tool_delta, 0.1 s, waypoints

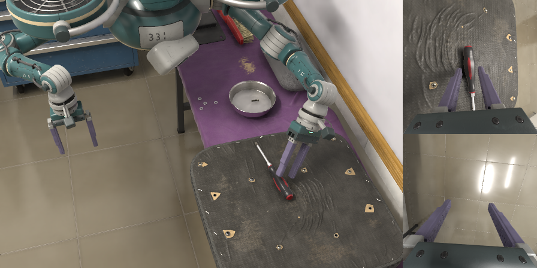R -332 1063 898, 8 99 -9, -96 5 -27, 80. L 233 1058 804, -34 81 -48, -82 -50 -27, 34. Camera 1170, 1 75 66, 100 -1 0

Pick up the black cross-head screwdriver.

R500500500 L500499507501500501500
